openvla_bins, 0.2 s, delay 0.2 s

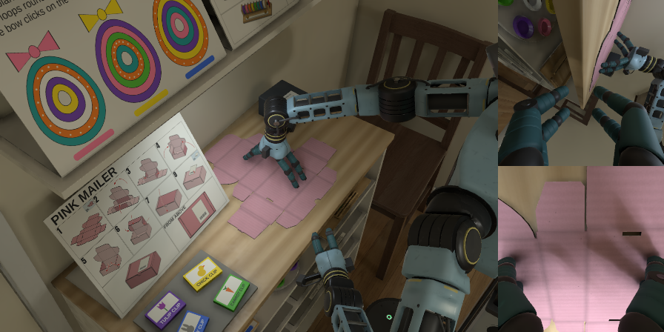R 73 11 1449, 1 68 73, 79 45 -42, 112, tips 19 -90 116, 19 91 116, -19 90 116, -19 -90 116. L 194 194 1256, -3 -46 89, -35 -83 -44, 34, tips 19 25 131, 19 -25 131, -19 -25 131, -19 25 131. Base. Camera 1066, -1 -68 -73

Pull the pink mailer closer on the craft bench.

144 134 121 128 127 127 255 128 128 128 128 128 128 128 129 127 128 128 128 139 137 125 149 113 146 77 128 128 128 128 128 128 128 128 128 128 128 128 128 128 128
